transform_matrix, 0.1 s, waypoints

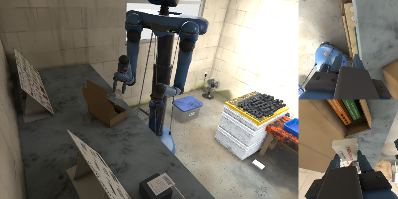R 500 -129 1071, 63 14 -76, -61 69 -38, 55. L 432 118 888, 19 -5 -98, 51 -85 14, 36. Base. Camera 1540 436 1739, -81 -26 -52, -35 93 8
right matrix: -0.475 -0.613 0.631 0.500 -0.709 0.691 0.137 -0.129 -0.521 -0.383 -0.763 1.071; gripper: 0.055
left matrix: 0.836 0.515 0.191 0.432 0.532 -0.846 -0.047 0.118 0.137 0.141 -0.980 0.888; gripper: 0.036
base: 0.000 0.000 0.000

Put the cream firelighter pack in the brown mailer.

right matrix: -0.475 -0.613 0.631 0.501 -0.710 0.691 0.136 -0.127 -0.519 -0.384 -0.763 1.071; gripper: 0.046
left matrix: 0.837 0.516 0.185 0.431 0.532 -0.846 -0.047 0.120 0.132 0.137 -0.982 0.887
base: -0.012 -0.017 -0.025
